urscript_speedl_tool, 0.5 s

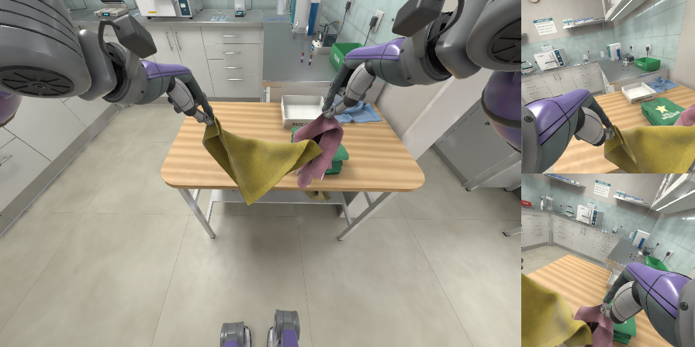R 129 182 297, -31 94 13, -1 -13 99, 0, tips 16 39 123, 16 56 124, 6 45 63, -10 43 56. L -104 203 298, 41 91 11, 4 11 -99, 0, tips 15 -44 123, 16 -59 127, 7 -45 63, -11 -43 55. Base. Head 0 52. Camera 1311, 0 78 62, 100 0 0

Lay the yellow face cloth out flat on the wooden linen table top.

speedl(in_tool([0.000, 0.000, 0.000, 0.00, 0.00, 0.00]), a=5) # right
rq_move(255) # right
set_thumb([0.000, 0.000, 0.000]) # right
set_index([0.000, 0.000, 0.000]) # right
set_middle([0.000, 0.000, 0.000]) # right
set_ring([0.000, 0.000, 0.000]) # right
speedl(in_tool([0.000, 0.000, 0.000, 0.00, 0.00, 0.00]), a=5) # left
rq_move(255) # left
set_thumb([0.000, 0.000, 0.000]) # left
set_index([0.000, 0.000, 0.000]) # left
set_middle([0.000, 0.000, 0.000]) # left
set_ring([0.000, 0.000, 0.000]) # left
set_base([0.000, 0.113, 0.003])
set_head([0.00, 0.00])
